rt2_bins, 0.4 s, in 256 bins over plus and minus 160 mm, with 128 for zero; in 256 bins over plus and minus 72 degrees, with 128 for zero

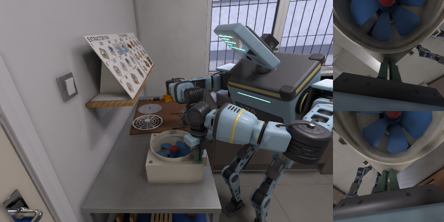R 434 -131 119, 0 0 -100, 50 -87 0, 8. L 541 38 119, 0 1 -100, -100 3 0, 7. Base. Camera 910 456 606, -44 -79 -43, -86 51 -6

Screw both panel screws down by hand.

0 128 128 128 128 128 47 255 128 128 128 128 128 46 255 128 128 128
